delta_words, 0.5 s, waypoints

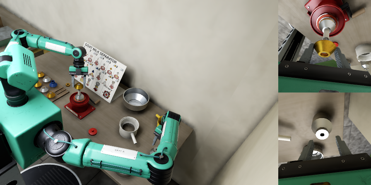R 275 1063 714, -16 96 -22, 80 0 -60, 58. L -241 968 1056, 5 90 -42, 99 0 13, 56. Base. Camera 1171, 10 67 73, 99 -15 0

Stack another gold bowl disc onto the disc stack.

R right 0 L left 1 down 34 close 3 B500500500
